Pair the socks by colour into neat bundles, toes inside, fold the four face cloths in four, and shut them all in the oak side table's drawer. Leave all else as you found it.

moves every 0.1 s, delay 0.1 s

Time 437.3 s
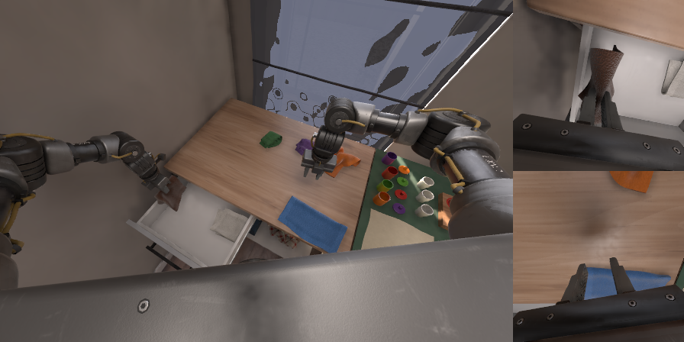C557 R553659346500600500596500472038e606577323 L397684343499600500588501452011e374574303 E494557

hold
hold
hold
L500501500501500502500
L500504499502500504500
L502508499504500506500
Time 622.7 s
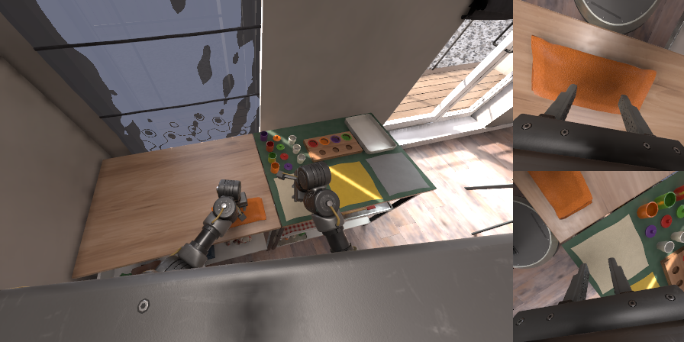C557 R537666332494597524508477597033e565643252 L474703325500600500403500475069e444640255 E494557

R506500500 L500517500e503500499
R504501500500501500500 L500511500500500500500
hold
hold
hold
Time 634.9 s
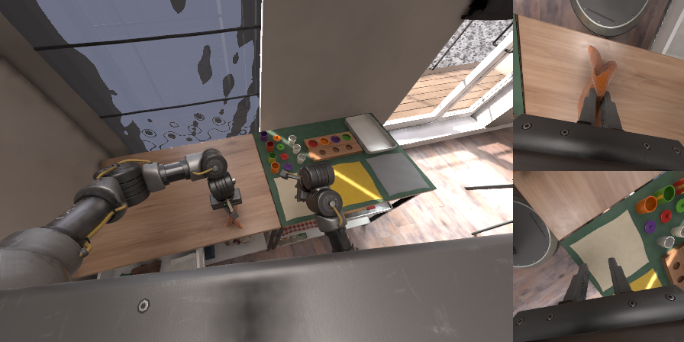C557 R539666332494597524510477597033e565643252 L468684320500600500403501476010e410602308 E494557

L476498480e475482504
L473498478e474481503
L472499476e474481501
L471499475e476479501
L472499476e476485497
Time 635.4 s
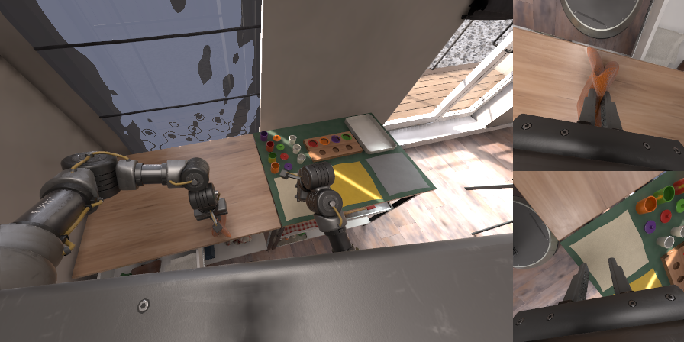C557 R539667332495597524510477597033e566643252 L454684308501600500403501476010e397592309 E494557

L473499476
L475500476
L477500477
L478500478
L479500478
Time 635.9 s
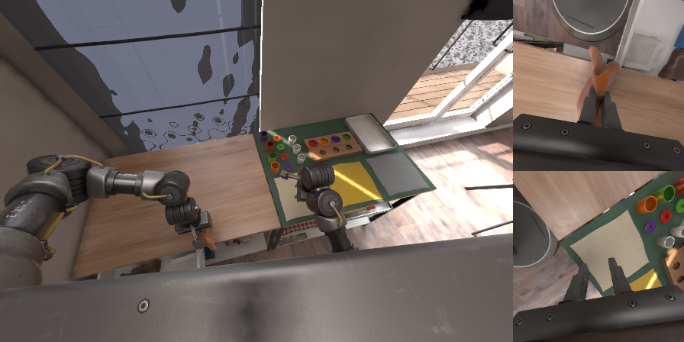C557 R539666332495597524510477597033e566643252 L442683297501600500403501476010e385591302 E494557

L480501477
L480501477
L479501476
L479501477
L480501476
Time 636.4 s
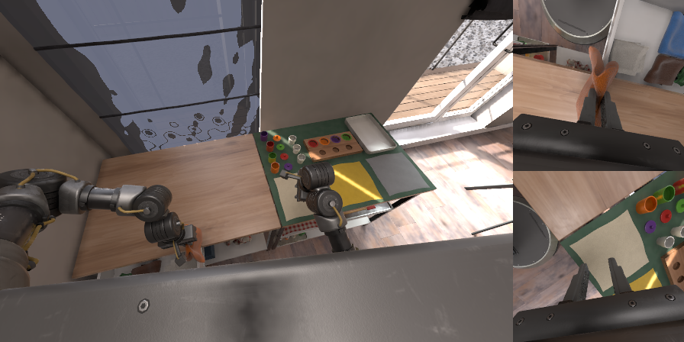C557 R539666332494597524510477597033e566643252 L431684285501600500403501476010e373592293 E494557

L481501476
L483501477
L485502479
L488501484
L492501489
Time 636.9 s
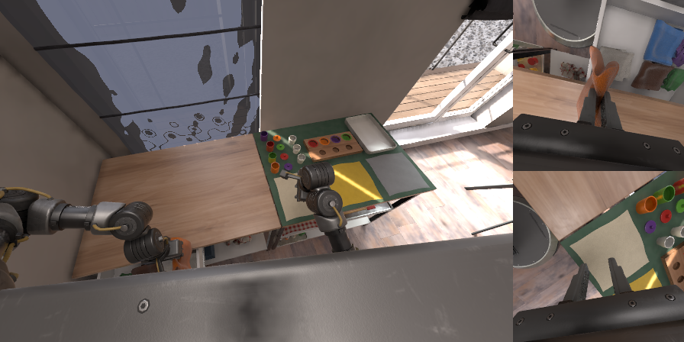C557 R539666332495597524510477597033e566643252 L423684274501600500403501476010e364592282 E494557

L495500494
hold
hold
hold
hold
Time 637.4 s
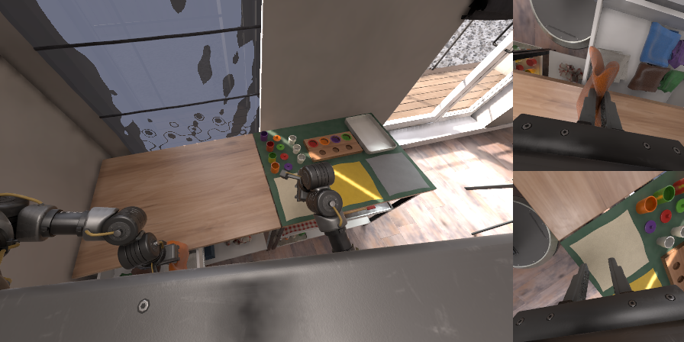C557 R539666332495597524510477597033e566643252 L421684272501600500403501476010e362592280 E494557

hold
hold
hold
hold
hold
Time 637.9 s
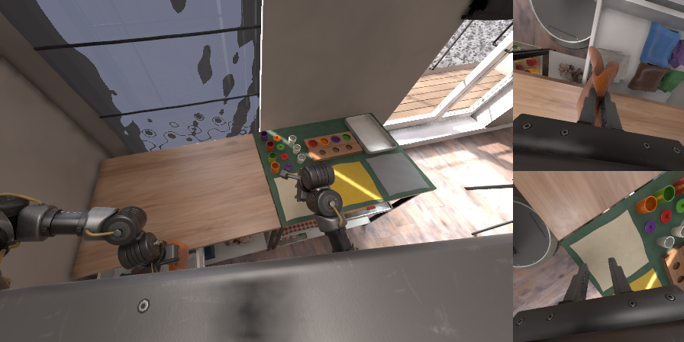C557 R539666332495597524510477597033e566643252 L421684272501600500403501476010e362592280 E494557

hold
hold
hold
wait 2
L497500498
L494500495
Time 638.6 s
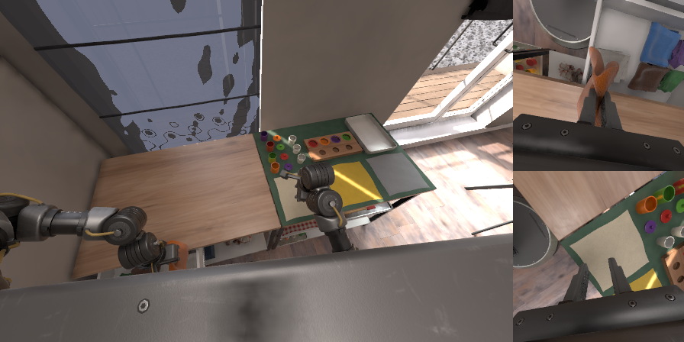C557 R539666332495597524510477597033e566643252 L421684272501600500403501476010e362591279 E494557

L490500491
L487500488
L483501485
L481501483
L479501483500500501500
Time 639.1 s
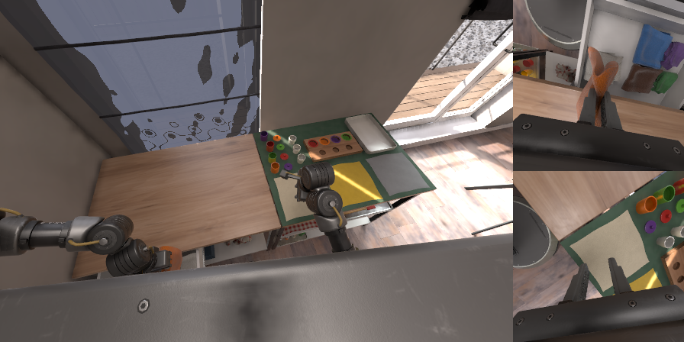C557 R539666332495597524510477597033e566643252 L414685266501600500403501476010e354589269 E494557

L479501483
L480502483
L481502482
L481502483
L481503484
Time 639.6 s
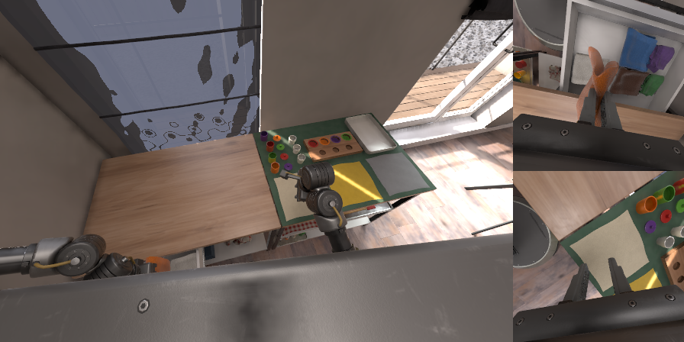C557 R539666332495597524510477597033e566643252 L403686257500600500403500476010e346583254 E494557

L481503484
L482503484
L482503484
L483504485
L482505484
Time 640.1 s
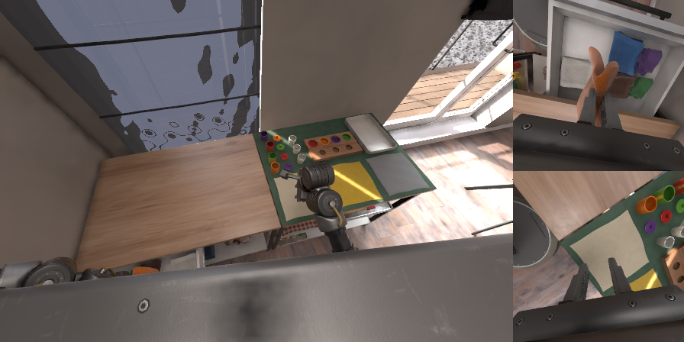C557 R539666332495597524510477597033e566643252 L394688250500600500403500476010e342577242 E494557

L481507484
L481510483
L480512483
L480514483
L481516484
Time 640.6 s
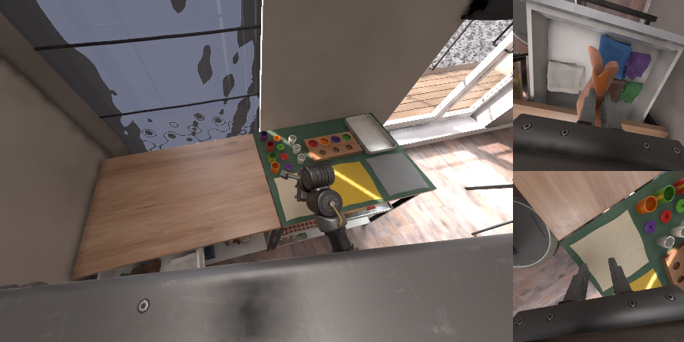C557 R539666332495597524510477597033e566643252 L384693241500600500403500476010e341574235 E494557

L484518486
L487519487
L490519489
L493520492
L497522495
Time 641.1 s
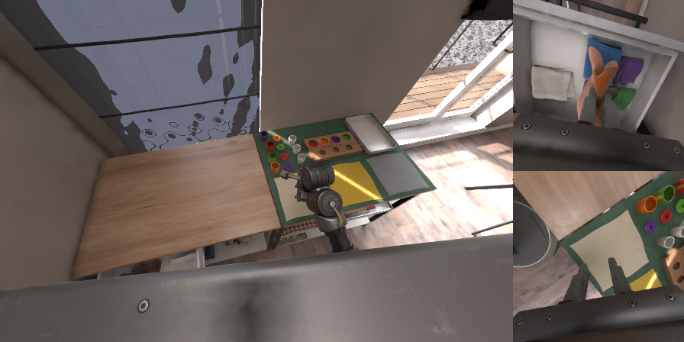C557 R539666332495597524510477597033e566643252 L377703235500600500403500476010e342579234 E494557

L500524496
L501526497e509522510
L501527498
L501526498
L502522498
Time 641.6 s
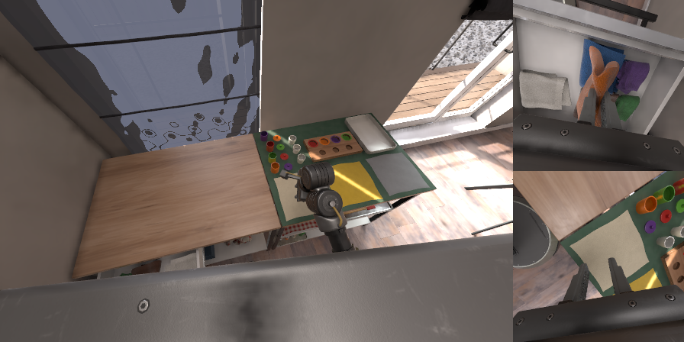C557 R539666332495597524510477597033e566643252 L378717233500600500403500476010e347590238 E494557

L505517498500500501500
L511514500500500502500
L519511501499500503500
L524509503499500503500
L527509504499500503500
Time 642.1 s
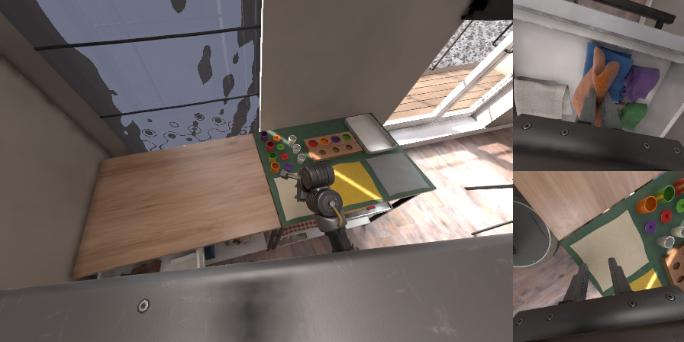C557 R539666332495597524510477597033e566643252 L384724233497600499403497476010e352599240 E494557

L527509505500500503500
L526510504499500504500
L524510503499500505500
L522510503499500505500
L521509503499500505500
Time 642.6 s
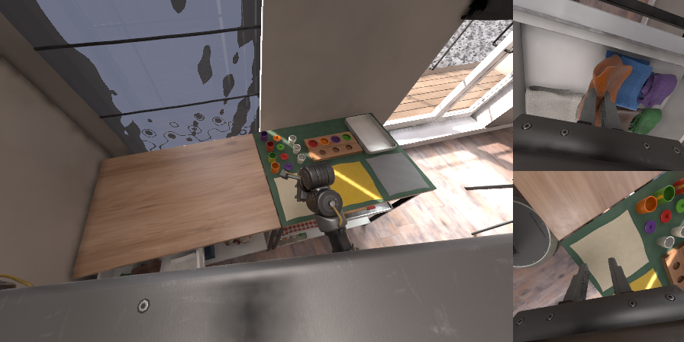C557 R539666332495597524510477597033e566643252 L397729235490600498403490476010e360609244 E494557

L519509503499500504500
L517508502499500504500
L512505502499500503500e512511507
L508503502499500502500
hold
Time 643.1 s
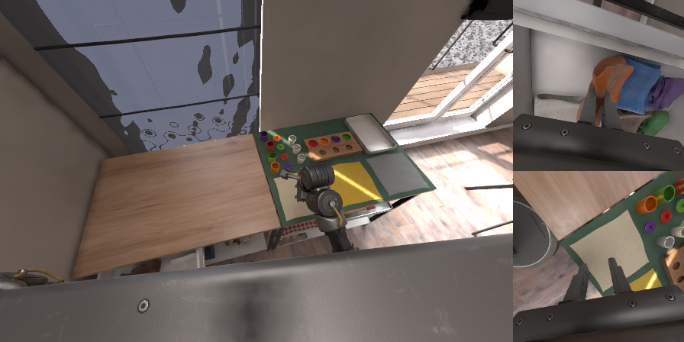C557 R539666332495597524510477597033e566643252 L405732237485599497404484477010e367616247 E494557

L501501500
hold
hold
hold
L503501501500500501500
L506502501500500502500
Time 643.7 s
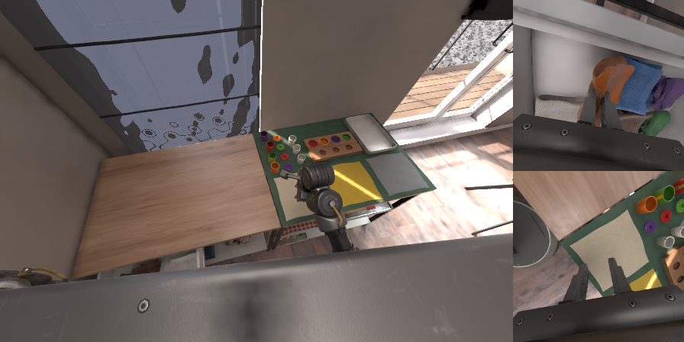C557 R539666332495597524510477597033e566643252 L405733237484599496404484477010e368617247 E494557

L510504502499500503500
L513506502499500504500
L517508504499500505500
L519510504499500505500
L520511504499500505500
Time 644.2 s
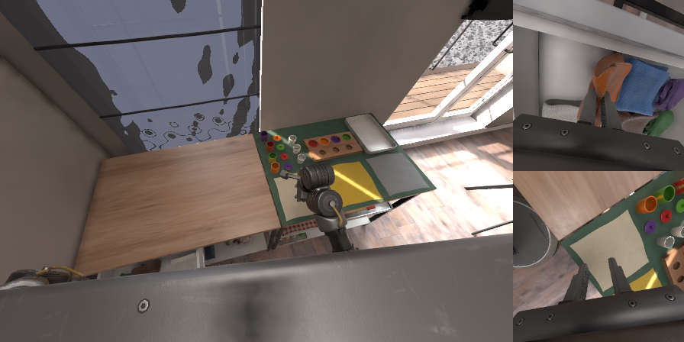C557 R539666332495597524510477597033e566643252 L413736238478597495405478477010e376624248 E494557

L520511504499500505500
L520511505499500506500
L518512505498500506500
L517511505498500505500
L514509504499500504500
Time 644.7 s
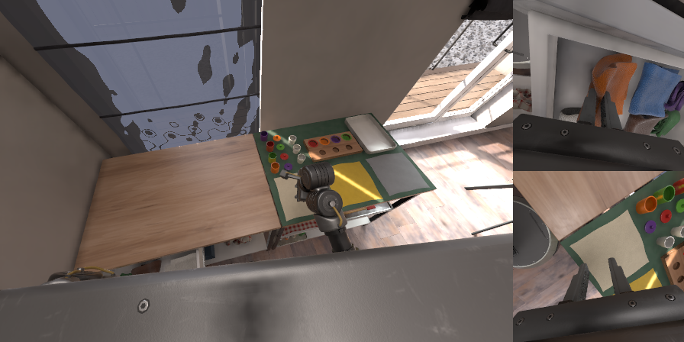C557 R539666332495597524510477597033e566643252 L422742240470595493408469478010e390632248 E494557

L510507503500500503500
L506505502500500503500
L503502500
L502501500
hold
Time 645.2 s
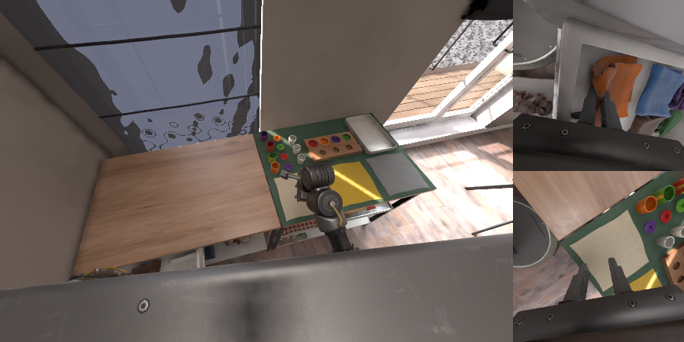C557 R539666332495597524510477597033e566643252 L425745241466594493409465478010e395635248 E494557

hold
hold
L500500500500500497507
L500500500501500494510
L500500500501500493506
L501499501501500493508
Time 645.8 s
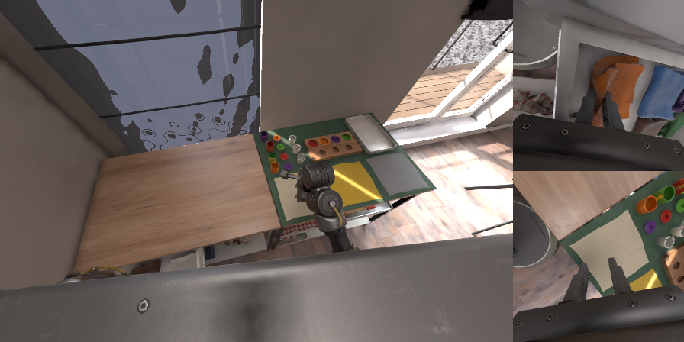C557 R539666332495597524510477597033e566643252 L425745241472596493407472477020e392633249 E494557

L501499500501500493500
L501499500502500493510
L500497500502500493500
L500495500502500493503
L500494500501500493500
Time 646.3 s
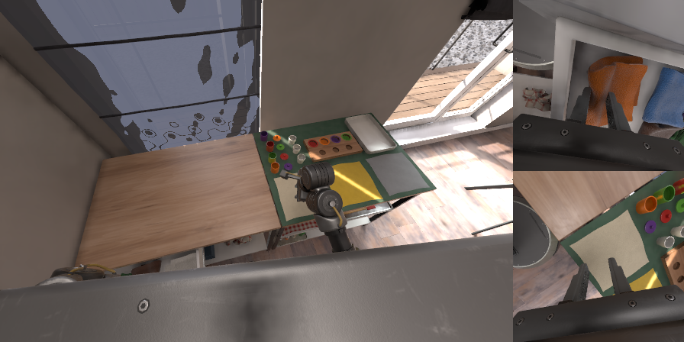C557 R539666332495597524510477597033e566643252 L426743242484599496404484477029e385630250 E494557

L500493500501500494500
L500490500501500495500
L500487500501500497500
L498481501501500498500
L497475503501500497500
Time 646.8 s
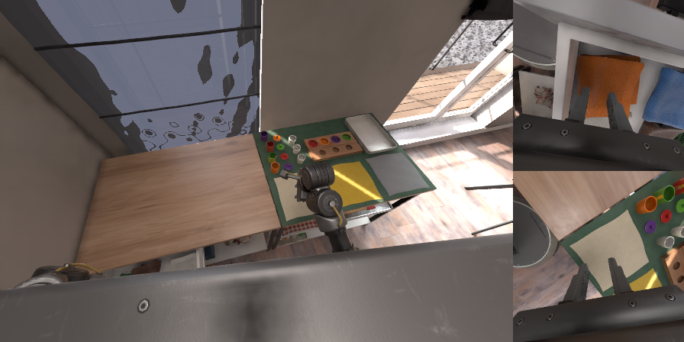C557 R539666332495597524510477597033e566643252 L426737242492600498403491477029e379625250 E494557

L494471504501500496500
L493470506501500496503e475478504
L490471509501500497500
L487472512500500498500
L484475517500500498500
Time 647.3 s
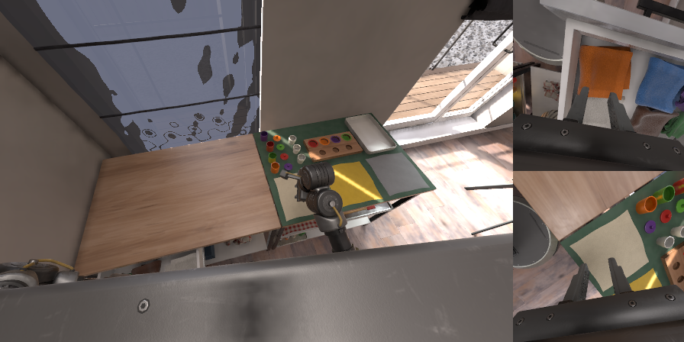C557 R539667332495597524510477597033e566643252 L421722245497600499403497476032e366615251 E494557

L482477521500500498500
L481482521
L482486520500500499500
L486491516
L490494512
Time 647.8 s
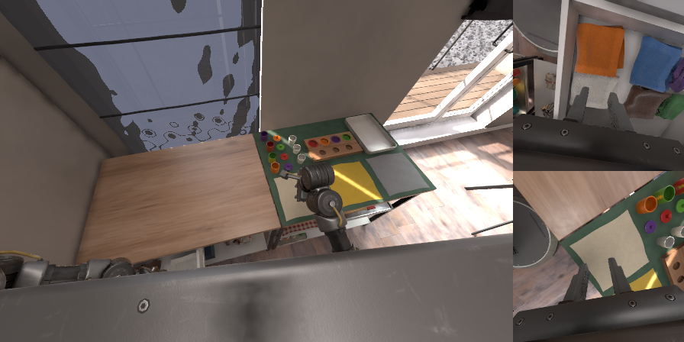C557 R539667332495597524510477597033e566643252 L413714255500600499403500476032e358605253 E494557

L495497506
hold
L500500500
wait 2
L499500500500497500500
L499500500500495500503
L498500501500492500500
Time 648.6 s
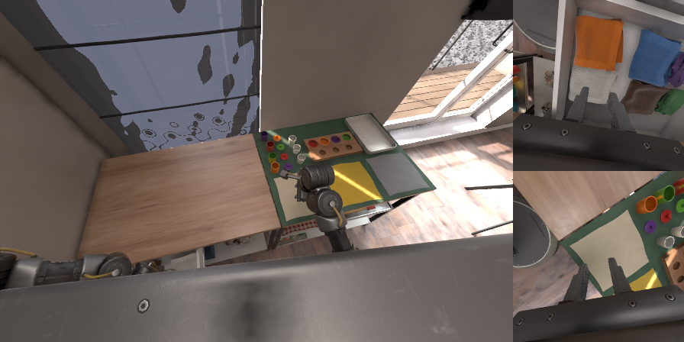C557 R539667332495597524510477597033e566643252 L411713257500600499403500474032e357603254 E494557

L497500501501489500505
L496501501501485500500
L496501500500483500500
L495501501500482500500
L495501501500482500505
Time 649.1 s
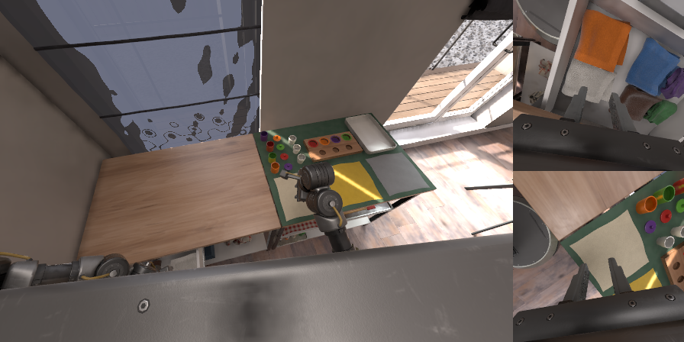C557 R539667332495597524510477597033e566643252 L409713258500600500412500452037e357603251 E494557

L495502501500481500500e498498498
L496502502500481500500
L495502502500481500500
L496503501500482500504
L495503501500482500500
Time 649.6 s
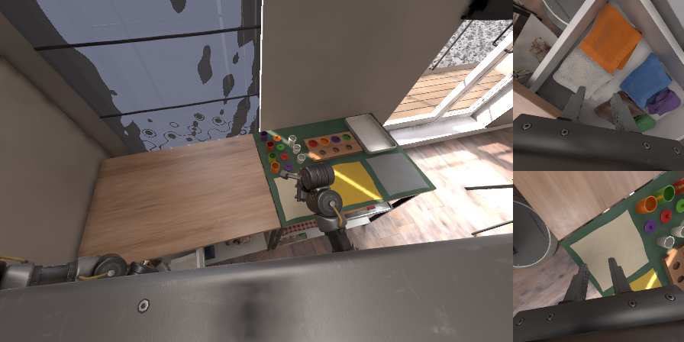C557 R539667332495597524510477597033e566643252 L407714258500600500433500426046e356603249 E494557

L496503501500482500500
L495503501500482500500
L496504502501482500505
L496504501500482500500
L496504502500482500500
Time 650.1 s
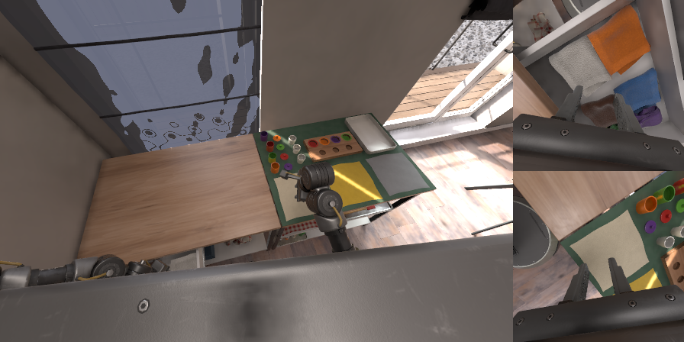C557 R539667332495597524510477597033e566643252 L404716259500600500460500408051e356603247 E494557

L495505502500482500500
L495506502500482500500
L495507501500482500500
L496508502500482500503
L496511502500481500500
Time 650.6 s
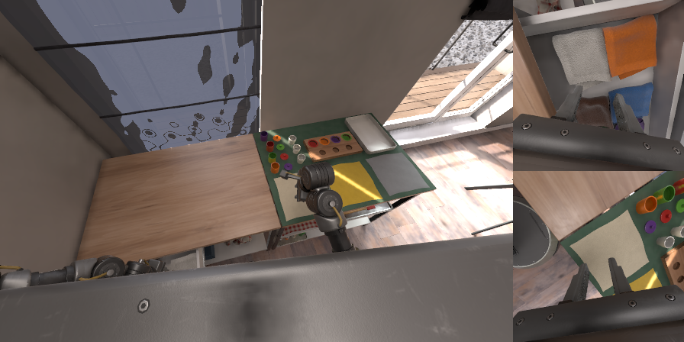C557 R539667332495597524510477597033e566643252 L402719260500600500491500400051e356605244 E494557

L496513503500482500500
L496516501500482500500
L497518501500484501500e508510500
L499520500500490501500e510512502
L500521500e511512502
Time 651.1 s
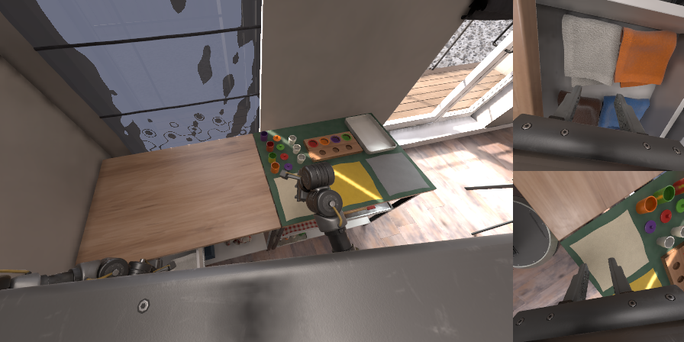C557 R539667332495597524510477597033e566644252 L400727261500600500522500402054e360610244 E494557

L500518499e510511501
L500514500e507508501
Le504504501
L500502500
hold
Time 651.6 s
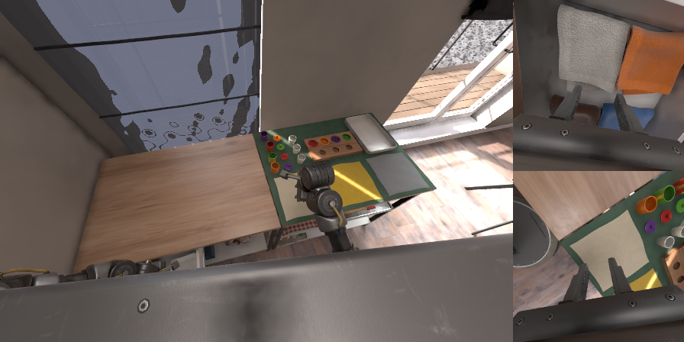C557 R539666332495597524510477597033e566643252 L400734261499600500523500403054e364613244 E494557

hold
hold
L500505500
L499510500
L499517500500500499500
L499521501500500499503
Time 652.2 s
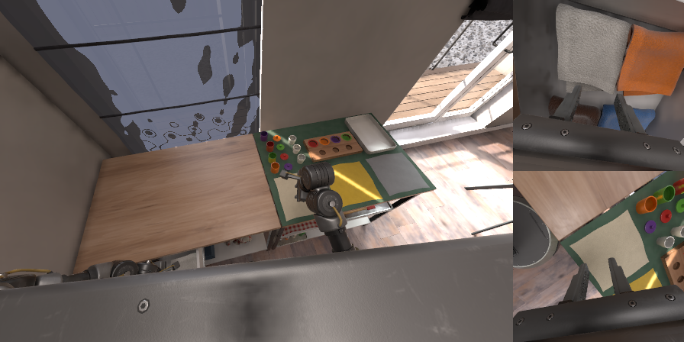C557 R539667332495597524510477597033e566643252 L400737261500600500523500403054e366616245 E494557

L498523500
L499523500
L499519500
L499513500
L499506500
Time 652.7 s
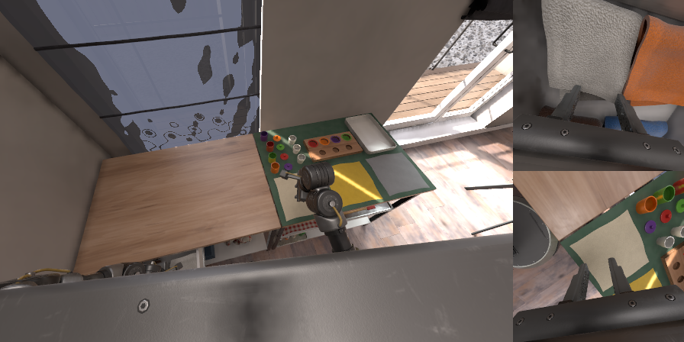C557 R539667332495597524510477597033e566643252 L399748261500600500523500403057e373622245 E494557

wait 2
L500500500
hold
L500501500
L500502500
L500503500
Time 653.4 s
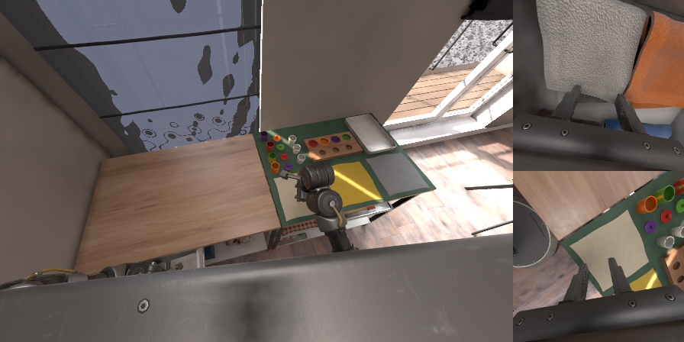C557 R539667332495597524510477597033e566643252 L399749261500600500523500403057e374623245 E494557

hold
L500500500500500500497
hold
hold
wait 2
L500502500
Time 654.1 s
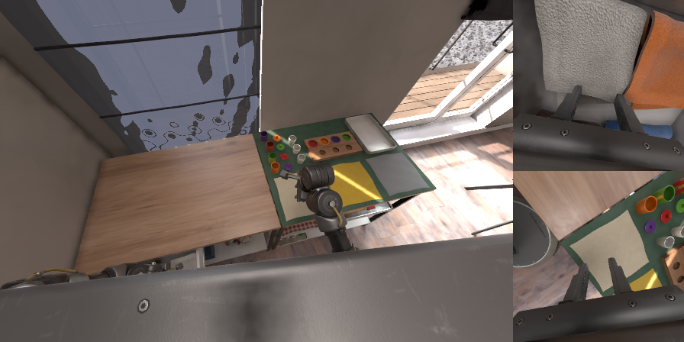C557 R539667332495597524510477597033e566643252 L399750261500600500523500403054e374623245 E494557

L500503500501500500503
hold
L500501500500500500500
hold
hold
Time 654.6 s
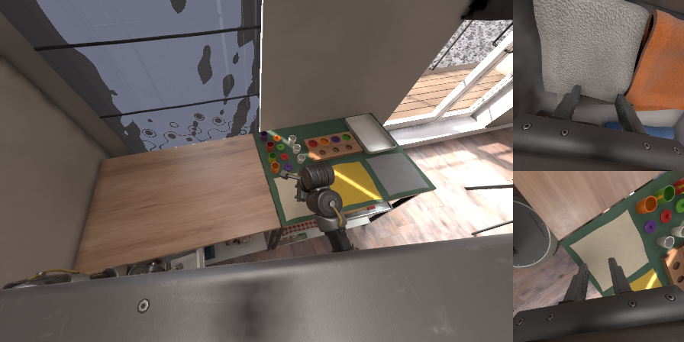C557 R539667332495597524510477597033e566643252 L399751261500600500523500403057e375624245 E494557

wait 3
L500501500
L500502500
hold
hold
L500501500
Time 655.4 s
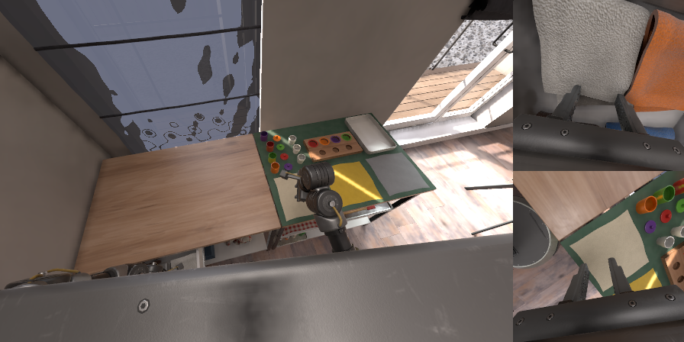C557 R539667332495597524510477597033e566643252 L399751261501600500523500403057e375624245 E494557

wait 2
L500501500500500500494
hold
L500500500500500500494
hold
L500500500500500501496
hold
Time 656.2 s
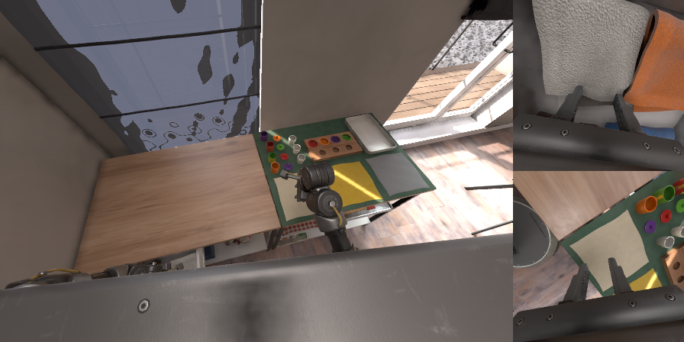C557 R539667332495597524510477597033e566643252 L399751261501600500523500403051e376624245 E494557

L500500500500500500500
hold
hold
hold
L500501500500500500495
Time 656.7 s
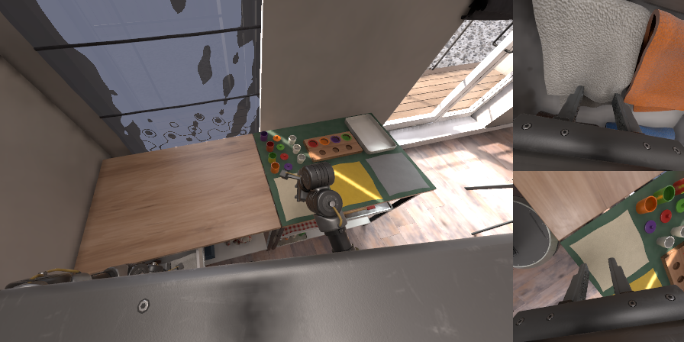C557 R539667332495597524510477597033e566643252 L399751261500600500523500403048e376624245 E494557

hold
hold
hold
L500500500500500500496
hold
hold
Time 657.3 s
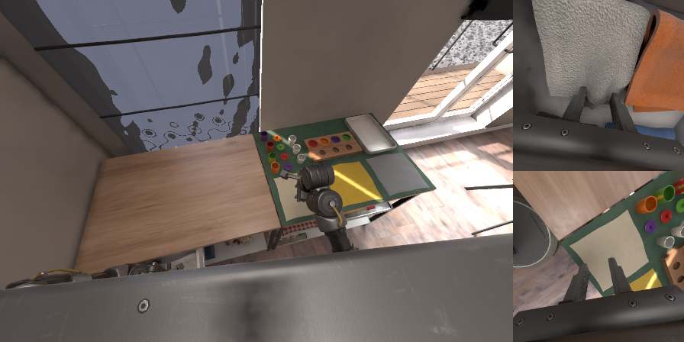C557 R539667332495597524510477597033e566643252 L399751261500600500523500403039e376624245 E494557

hold
L500500500500500500495
hold
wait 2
L500500500500500500496
hold
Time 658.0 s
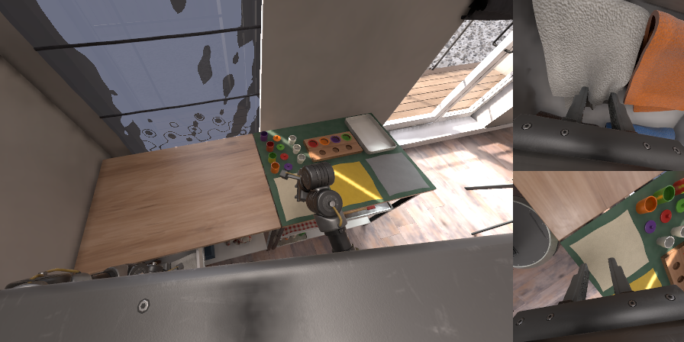C557 R539667332495597524510477597033e566643252 L399751261500600500523500403031e376624245 E494557

hold
hold
L500500500500500500495
hold
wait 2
L500500499500500500496
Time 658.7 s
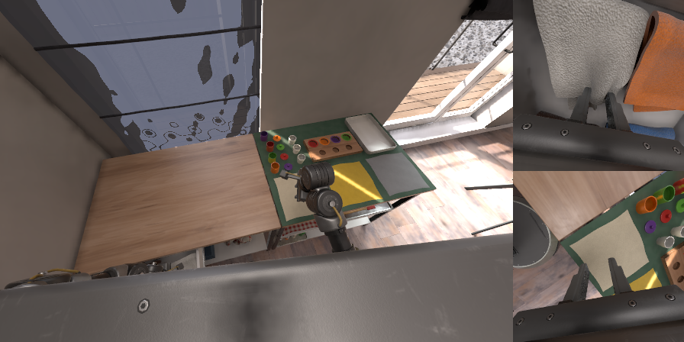C557 R539667332495597524510477597033e566643252 L399751261500600500523500403026e375624245 E494557

hold
hold
hold
L500501500500500500495
hold
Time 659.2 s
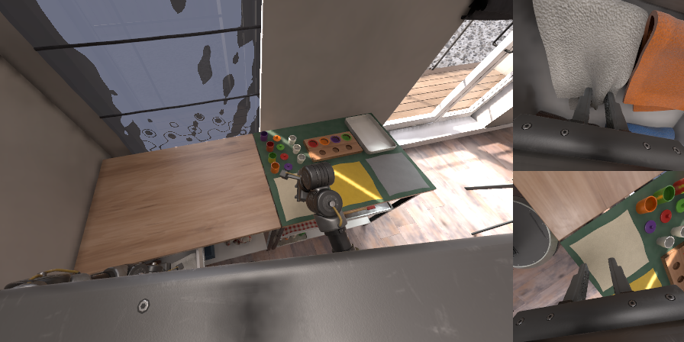C557 R539667332495597524510477597033e566643252 L399751261500600500523500403018e375624245 E494557

hold
L500500500
L500500500500500500491
L500500500500500500491
L500500500500500500493
L500500500500500500493
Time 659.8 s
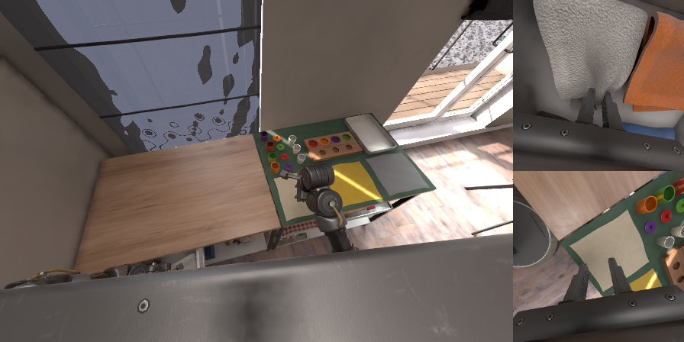C557 R539667332495597524510477597033e566643252 L399751261501600500523500403012e375624245 E494557

L500501500500500500494
L500501500500500500494
L500500500500500500494
L500500500
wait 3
L501497500
L501492500
L502486500
L502481500499501501500
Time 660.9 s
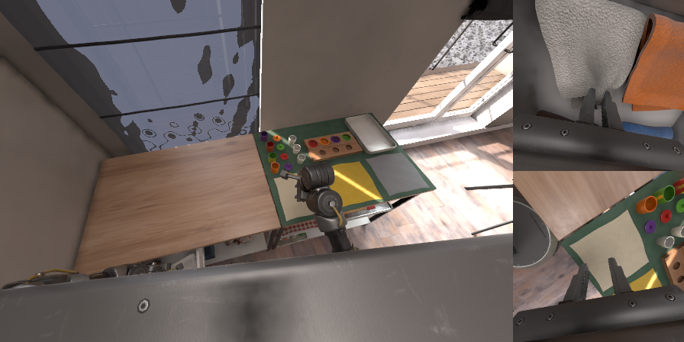C557 R539667332495597524510477597033e566643252 L399749261500600500523500403012e373622245 E494557

L504477501
L506474502e483485502
L508472501e484485502
L510472501
L511473503
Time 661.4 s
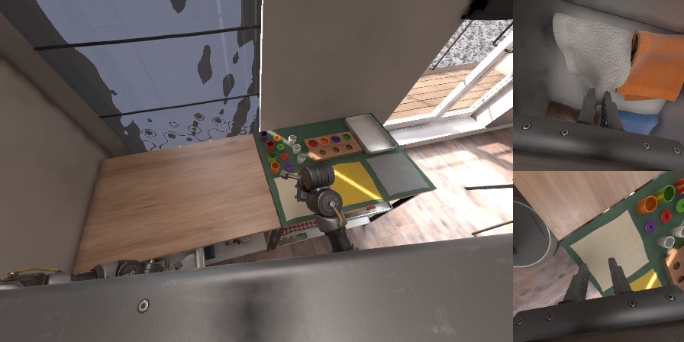C557 R539666332495597524510477597033e566643252 L402736261499600500522500402012e365615245 E494557

L513475503
L513478503
L512482503
L510487503
L507491502
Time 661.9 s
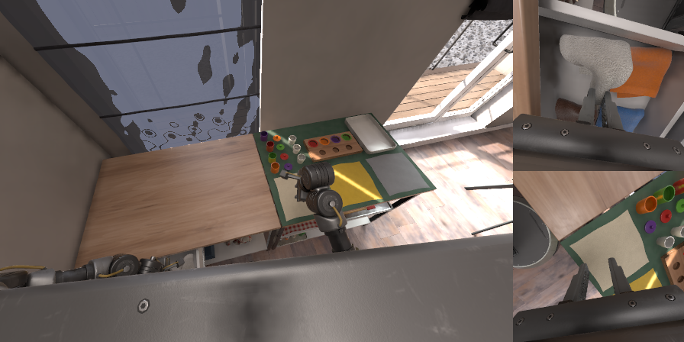C557 R539667332495597524510477597033e566643252 L408725263500600500522500402012e362612246 E494557

L503495501
hold
hold
hold
hold
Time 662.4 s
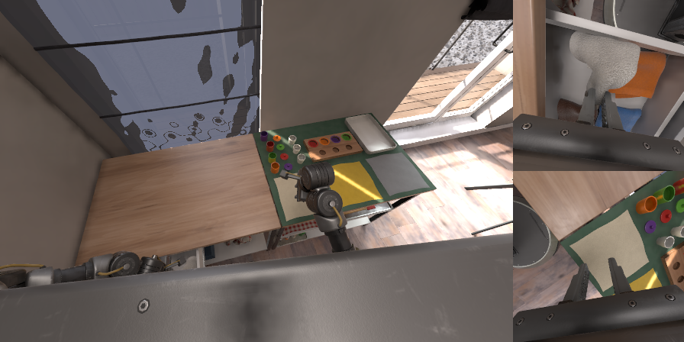C557 R539667332495597524510477597033e566643252 L409723263500600500522500402012e362611246 E494557

L501500499
hold
hold
L501500500
hold
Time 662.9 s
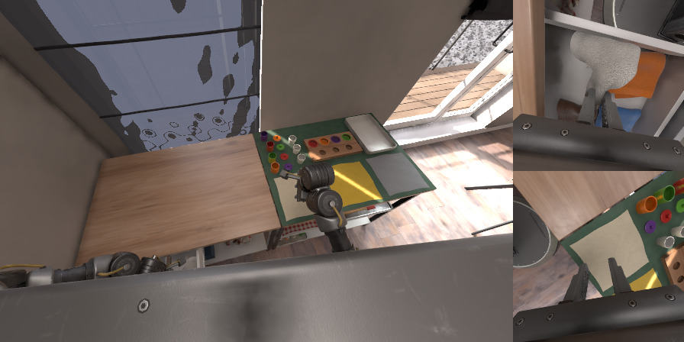C557 R539667332495597524510477597033e566643252 L410723263500600500522500402012e362611246 E494557

hold
hold
L501496500
L503490500
L506483500
L508477500
